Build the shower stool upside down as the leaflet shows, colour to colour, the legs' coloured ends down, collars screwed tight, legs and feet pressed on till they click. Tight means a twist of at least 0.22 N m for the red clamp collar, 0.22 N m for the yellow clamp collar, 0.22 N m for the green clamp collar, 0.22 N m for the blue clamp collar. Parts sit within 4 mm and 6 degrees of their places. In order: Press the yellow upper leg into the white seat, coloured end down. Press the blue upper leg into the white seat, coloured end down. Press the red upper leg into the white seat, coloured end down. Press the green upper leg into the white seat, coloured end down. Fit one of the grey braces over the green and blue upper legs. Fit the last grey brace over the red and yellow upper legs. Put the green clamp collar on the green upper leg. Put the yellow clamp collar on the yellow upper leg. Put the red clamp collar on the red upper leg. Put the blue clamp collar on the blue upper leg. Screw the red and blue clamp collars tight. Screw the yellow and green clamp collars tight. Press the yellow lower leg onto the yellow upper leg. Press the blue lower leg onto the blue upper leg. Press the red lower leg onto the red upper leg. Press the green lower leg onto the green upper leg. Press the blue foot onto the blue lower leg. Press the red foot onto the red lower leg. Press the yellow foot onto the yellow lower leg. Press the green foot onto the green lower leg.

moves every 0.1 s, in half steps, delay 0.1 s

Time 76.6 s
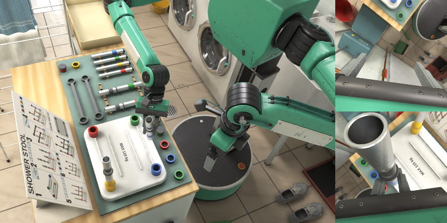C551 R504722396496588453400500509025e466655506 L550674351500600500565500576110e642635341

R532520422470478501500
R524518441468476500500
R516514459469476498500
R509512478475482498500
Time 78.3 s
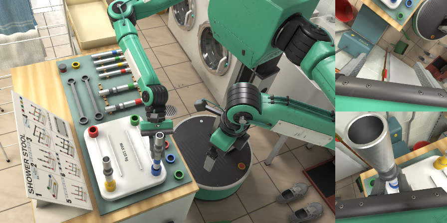C551 R512729378510571430401499486025e472669501 L550674351500600500565500576110e642635341

R501514503
hold
hold
hold
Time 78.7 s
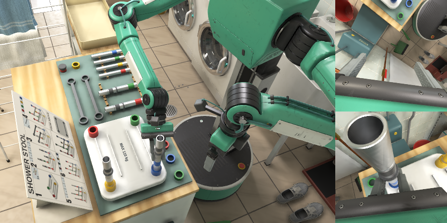C551 R512731378509572431401499486025e472671500 L550674351500600500565500576110e642635341

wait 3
R503496503
hold
hold
R503510503
R503522503
R503530503
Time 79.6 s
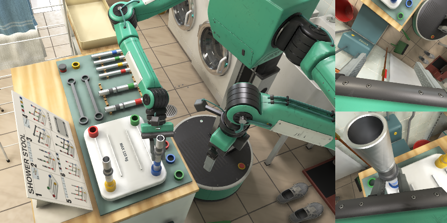C551 R512732378509572431401499486025e473671500 L550674351500600500565500576110e642635341

R503528505
R503528505
R503526505
R503522505
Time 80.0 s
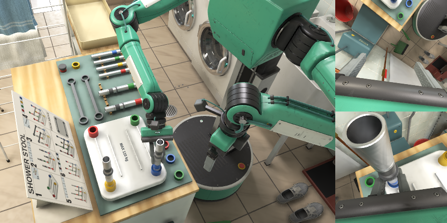C551 R512738378509571430401499486025e474675500 L550674351500600500565500576110e642635341

R501528504
R501530503
R501528503
R501512503
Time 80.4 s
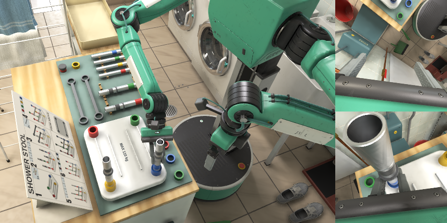C551 R512738378509570429401498486025e474676500 L551674352500600500565500576110e642635341

R505494504
R505492504
hold
R505490504
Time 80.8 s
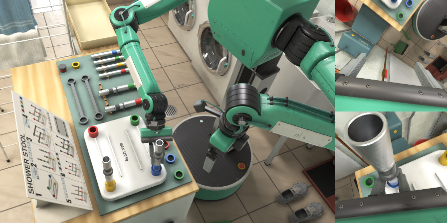C551 R512738378509571430401499486025e474675501 L550674351500600500565500576110e642635341

hold
R501496503500500500500
hold
hold
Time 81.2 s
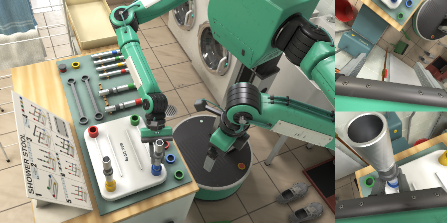C551 R512738378509571430401499486025e474675500 L550674351500600500565500576110e642635341

R501496503
R501498503
hold
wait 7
R501498503500500500513
